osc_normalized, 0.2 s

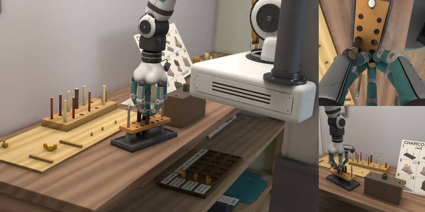R 442 25 107, 1 1 -100, -72 70 0, 15, tips 0 -14 147, 14 -4 146, 9 13 147, -10 13 147, -15 -4 146. Base. Camera -531 1188 580, 60 -75 -29, -77 -64 6

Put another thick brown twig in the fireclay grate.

[0.000, 0.000, 0.000, 0.000, 0.000, 0.000, 0.71, 0.000, -0.010, -0.002, 0.000, 0.000, 0.000, 0.000, 0.000, 0.000, 0.000, 0.000, 0.000, -0.006, -0.004, 0.001, 0.000, 0.000, 0.000]
